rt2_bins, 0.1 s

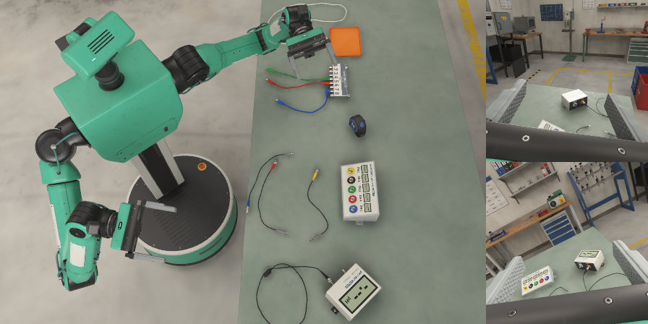R 585 -120 400, 73 68 -7, 64 -72 -27, 110. L 436 488 414, 91 -41 -5, -41 -89 -20, 98. Camera 1020 -95 1310, -45 23 -86, 59 80 -10

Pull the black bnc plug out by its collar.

0 128 128 128 128 128 128 0 146 120 123 111 124 129 121
